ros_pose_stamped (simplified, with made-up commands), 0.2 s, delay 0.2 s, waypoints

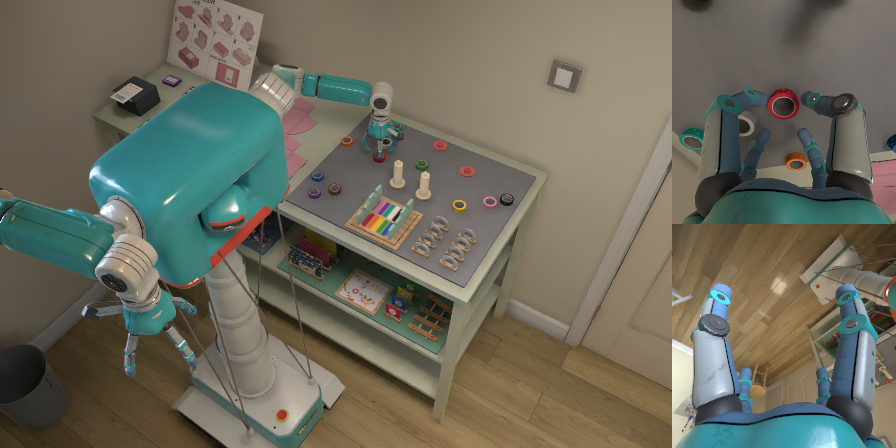R 317 -385 509, 0 0 -100, 0 100 0, 126, tips 0 -73 123, 72 0 123, 0 72 123, -72 0 123. L 98 661 55, 0 0 -100, 54 -84 0, 52, tips 0 33 123, 33 0 123, 0 -33 123, -33 0 123. Base. Camera 913 -646 1443, -40 52 -75, 81 58 -3
right_pose: {position: {x: 0.3167, y: -0.3850, z: 0.5091}, orientation: {x: 0.000, y: -1.000, z: 0.000, w: 0.000}}
right_gripper: {position: 0.1261}
right_thumb: {thumb_x: 0.0000, thumb_y: -0.0726, thumb_z: 0.1232}
right_index: {index_x: 0.0724, index_y: 0.0000, index_z: 0.1233}
right_middle: {middle_x: 0.0000, middle_y: 0.0724, middle_z: 0.1233}
right_ring: {ring_x: -0.0724, ring_y: 0.0000, ring_z: 0.1233}
left_pose: {position: {x: 0.0979, y: 0.6613, z: 0.0548}, orientation: {x: -0.960, y: -0.281, z: 0.001, w: 0.001}}
left_gripper: {position: 0.0524}
left_thumb: {thumb_x: 0.0000, thumb_y: 0.0331, thumb_z: 0.1232}
left_index: {index_x: 0.0326, index_y: 0.0000, index_z: 0.1230}
left_middle: {middle_x: 0.0000, middle_y: -0.0327, middle_z: 0.1230}
left_ring: {ring_x: -0.0326, ring_y: 0.0000, ring_z: 0.1230}
base: {forward: 0.0000, left: 0.0000, turn_left: 0.000}

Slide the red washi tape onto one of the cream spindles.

right_pose: {position: {x: 0.3163, y: -0.3846, z: 0.5088}, orientation: {x: 0.000, y: -1.000, z: 0.000, w: 0.000}}
right_index: {index_x: 0.0723, index_y: 0.0000, index_z: 0.1233}
right_ring: {ring_x: -0.0723, ring_y: 0.0000, ring_z: 0.1233}
left_pose: {position: {x: 0.0975, y: 0.6617, z: 0.0417}, orientation: {x: -0.960, y: -0.278, z: 0.000, w: 0.003}}
left_gripper: {position: 0.0497}
left_thumb: {thumb_x: 0.0000, thumb_y: 0.0302, thumb_z: 0.1222}
left_index: {index_x: 0.0288, index_y: 0.0000, index_z: 0.1221}
left_middle: {middle_x: 0.0000, middle_y: -0.0288, middle_z: 0.1221}
left_ring: {ring_x: -0.0288, ring_y: 0.0000, ring_z: 0.1221}
base: {forward: -0.0001, left: 0.0000, turn_left: 0.000}
